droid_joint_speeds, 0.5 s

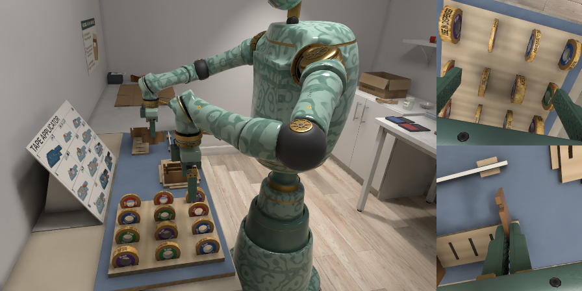R joints 65 37 -72 85 100 -106 76, 512 -224 107, 0 0 -100, -4 100 0, 4. L joints 65 60 -70 118 110 -112 96, 399 276 170, 0 0 -100, -6 100 0, 110. Torso joints 382. Base. Camera 448 947 602, -17 -89 -43, -99 17 4

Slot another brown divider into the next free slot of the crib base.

[0.03, -0.28, -0.22, 0.34, -0.02, -0.09, 0.69, 1.00, 0.00, 0.00, 0.00, 0.00, 0.00, 0.00, 0.00, 0.00, 0.000, 0.000, 0.000, 0.000]
